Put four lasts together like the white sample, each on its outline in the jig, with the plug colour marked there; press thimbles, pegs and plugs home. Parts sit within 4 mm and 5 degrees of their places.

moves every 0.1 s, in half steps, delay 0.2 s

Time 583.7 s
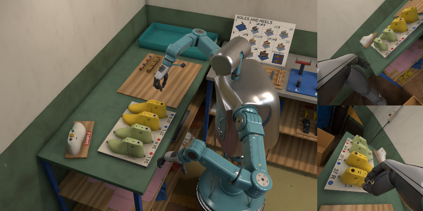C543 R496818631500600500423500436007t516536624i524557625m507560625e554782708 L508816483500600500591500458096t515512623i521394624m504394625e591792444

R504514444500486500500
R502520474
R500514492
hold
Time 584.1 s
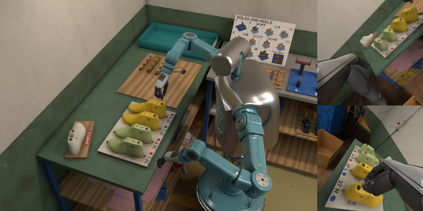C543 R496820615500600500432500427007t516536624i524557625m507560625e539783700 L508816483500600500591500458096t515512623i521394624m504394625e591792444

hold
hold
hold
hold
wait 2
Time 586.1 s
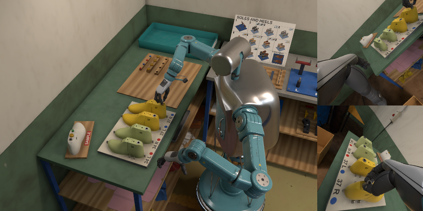C543 R496829615496600503419499441007t515536624i523556625m507560625e537787699 L508816483500600500591500458096t515512623i521394624m504394625e591792444

hold
hold
R500504500500496500500
R500504500500492500500
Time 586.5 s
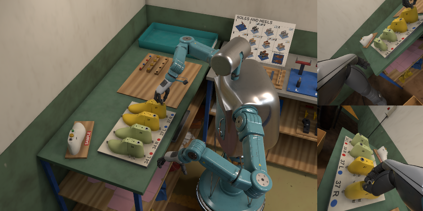C543 R496829615496600503415499448007t515536624i523556625m507560625e536788697 L508816483500600500591500458096t515512623i521394624m504394625e591792444

R500506502500490498500
R500506502500490498500
R500506502500490500500
R500508502500490500500
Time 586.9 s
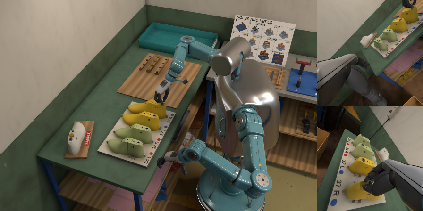C543 R496829615496600503418499443007t515536624i523556625m507560625e536788698 L508816483500600500591500458096t515512623i521394624m504394625e591792444

R500508502500490500500
R500508502500490498500
R500508504500490498500t499508498i500498499m499493497
R500510504500490500500
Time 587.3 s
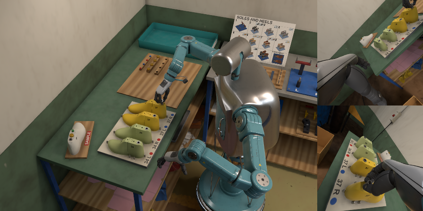C543 R496829615496600503422499438006t516537624i523556625m507560625e538788699 L508816483500600500591500458096t515512623i521394624m504394625e591792444

R502510504500490500500
R502510504500490500500
R500510504502490498500
R500510502502490498500
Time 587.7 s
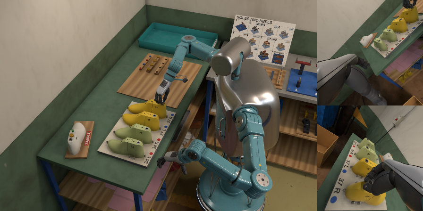C543 R497830615495600502427498432006t517537624i524556625m506560625e539788699 L508816483500600500591500458096t515512623i521394624m504394625e591792444

R500510502500490500500
R500508504500492500500t497506498
hold
hold
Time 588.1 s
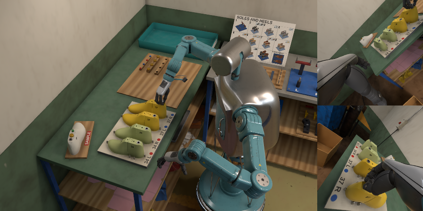C543 R497831615495600503431499427006t517537624i524556625m506560625e539788700 L508816483500600500591500458096t515512623i521394624m504394625e591792444

R500498504e502490502
R500488502
R500482502
R500478500t496507498i500499500
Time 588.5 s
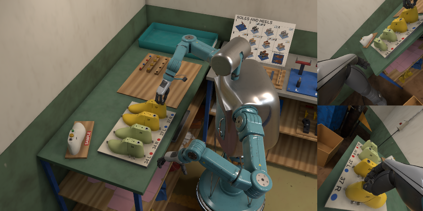C543 R497830615496600503432499427006t517537624i524556625m506560625e539787700 L508816483500600500591500458096t515512623i521394624m504394625e591792444

R500476498
R500480498
R500492500t499506498i500501500m500495498
R500504500t501503499m500497499
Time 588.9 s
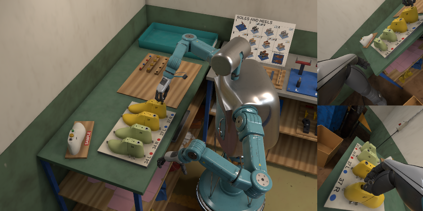C543 R497826615496600503432499427006t514536624i524555625m506560625e539785700 L508816483500600500591500458096t515512623i521394624m504394625e591792444

hold
hold
Ri500499500
hold
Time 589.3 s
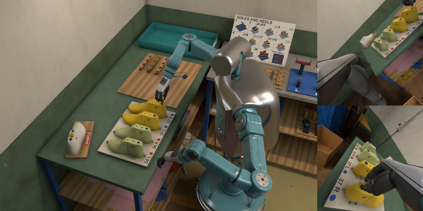C543 R497826615496600503432499427008t515535625i524556625m506560625e539785700 L508816483500600500591500458096t515512623i521394624m504394625e591792444

hold
hold
hold
hold
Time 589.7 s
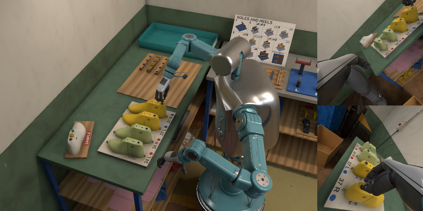C543 R497826615496600503432499427007t515535625i524555625m506560625e539785700 L508816483500600500591500458096t515512623i521394624m504394625e591792444

hold
R500500500496500502500
R500500500492500502500
R500500502490500500500
R500500504490500500500
R500500502490500500500
R500500502490500500500
